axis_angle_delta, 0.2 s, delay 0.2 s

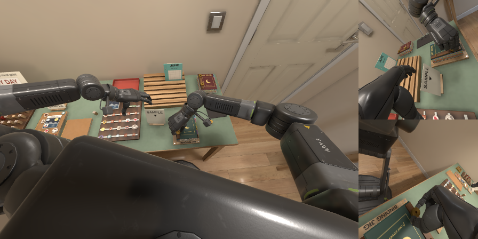R 281 97 77, 1 0 -100, -74 67 -1, 9, tips 16 29 124, 15 63 125, 7 45 63, -10 43 57, -22 41 51. L 307 315 163, 0 0 -100, -73 68 0, 96, tips 15 23 117, 21 -117 118, 4 -118 119, -13 -118 115, -28 -115 94. Base. Head 17 62. Camera 52 21 668, 45 14 -88, 29 -96 0

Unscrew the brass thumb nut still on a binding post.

right position: 0.0 0.1 0.1; rotation: 0.00 0.01 1.00 29.8; gripper: 0.8; thumb: 0.0 0.0 0.0; index: 0.0 0.0 0.0; middle: 0.0 0.0 0.0; ring: 0.0 0.1 -0.1; little: 0.0 0.0 0.0
left position: 0.0 0.1 0.0; rotation: -0.64 -0.77 0.02 0.1; thumb: 0.0 0.0 0.0; index: 0.0 0.0 -0.1; middle: 0.0 -0.1 0.0; ring: 0.0 0.0 0.0; little: 0.0 0.0 0.0
base: 0.0 0.0 0.0
